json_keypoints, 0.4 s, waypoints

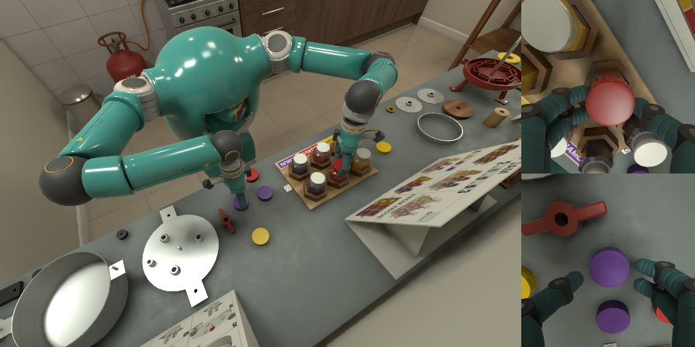R 414 -97 842, 0 -1 -100, -99 14 0, 53, tips 0 -35 145, 12 35 146, -12 35 146. L 496 210 890, 3 0 -100, 78 -62 3, 40, tips 0 32 145, 12 -26 146, -12 -24 146. Base. Camera 767 -181 1464, -53 24 -82, 49 87 -6
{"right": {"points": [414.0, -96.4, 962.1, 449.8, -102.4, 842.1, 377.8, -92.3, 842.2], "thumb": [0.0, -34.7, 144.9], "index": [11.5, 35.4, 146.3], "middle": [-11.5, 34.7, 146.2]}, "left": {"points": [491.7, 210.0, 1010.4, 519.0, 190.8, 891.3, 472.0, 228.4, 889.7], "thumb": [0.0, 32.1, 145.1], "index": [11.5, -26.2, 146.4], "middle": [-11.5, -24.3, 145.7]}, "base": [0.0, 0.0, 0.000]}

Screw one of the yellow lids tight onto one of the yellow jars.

{"right": {"points": [412.9, -97.3, 937.4, 442.9, -102.4, 817.5, 383.4, -93.4, 817.3], "thumb": [0.0, -30.1, 145.8], "index": [11.5, 28.3, 146.9], "middle": [-11.5, 27.8, 147.0]}, "left": {"points": [491.9, 209.6, 1011.8, 521.5, 188.7, 892.8, 470.6, 229.3, 890.9], "thumb": [0.0, 35.2, 145.3], "index": [11.5, -29.5, 146.8], "middle": [-11.5, -27.8, 146.0]}, "base": [-0.4, 0.1, -0.001]}
